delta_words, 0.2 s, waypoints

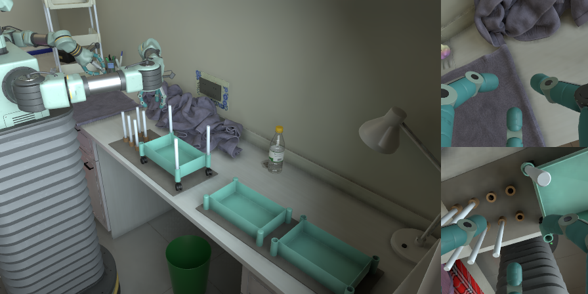R -280 669 1511, 1 100 0, -12 0 -99, 65, tips 0 -41 147, 35 20 146, -35 20 147. L -590 624 1801, 49 74 46, 68 0 -73, 39, tips 0 28 147, 24 -14 147, -24 -14 147. Base. Camera 1699, 1 51 86, 100 -2 0

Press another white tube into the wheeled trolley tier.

R left 62 down 35 cw 4 open 1t500500500i500500500m500500500 L right 0 open 1t500500500i500500500m500500500 B500500500
